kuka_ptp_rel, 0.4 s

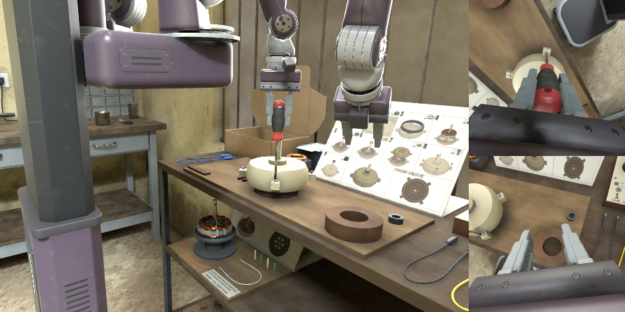R joints 40 34 35 117 120 43 -10, 388 -293 221, 58 28 -76, 45 -89 2, 46. L joints -42 36 23 96 1 25 89, 352 -75 233, -1 0 -100, -74 68 0, 32. Torso joints 886. Base. Camera -242 -705 352, 57 78 -24, 81 -59 1

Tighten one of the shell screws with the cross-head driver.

L: PTP_REL {A1 -0.21, A2 0.04, A3 0.28, A4 -0.64, A5 -0.76, A6 0.39, A7 51.30}
L: GRIP(22.5)
